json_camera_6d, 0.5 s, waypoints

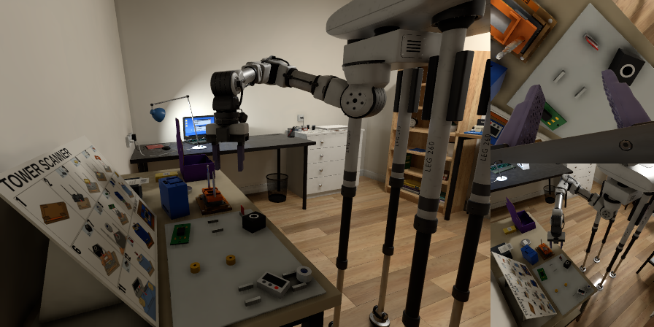R -47 8 715, 3 97 24, 96 4 -28, 59. Base. Camera 1160, -3 -97 -24
{"arm": {"position": [-0.047, 0.008, 0.715], "rotation": [0.283, -0.233, 0.930, 0.959, 0.040, -0.281], "gripper": 0.059}, "base": [0.000, 0.000, 0.000]}

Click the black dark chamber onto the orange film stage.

{"arm": {"position": [0.009, 0.064, 0.651], "rotation": [0.734, -0.181, 0.655, 0.679, 0.162, -0.716], "gripper": 0.059}, "base": [0.000, 0.000, 0.000]}
